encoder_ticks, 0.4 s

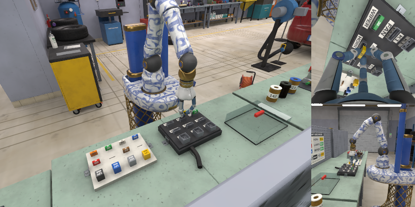R joints -7 10 -7 131 2 40 -1, 382 2 949, -1 0 -100, 100 -1 -1, 12, tips 0 -14 147, 12 7 146, -12 7 147. Torso joints 541. Base. Camera 916 -417 1450, -74 37 -56, 47 88 -4
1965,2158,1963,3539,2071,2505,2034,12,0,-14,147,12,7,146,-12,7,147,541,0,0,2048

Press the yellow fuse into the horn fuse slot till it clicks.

1969,2165,1965,3542,2073,2496,2018,0,0,-10,145,11,5,146,-12,5,146,541,0,0,2048
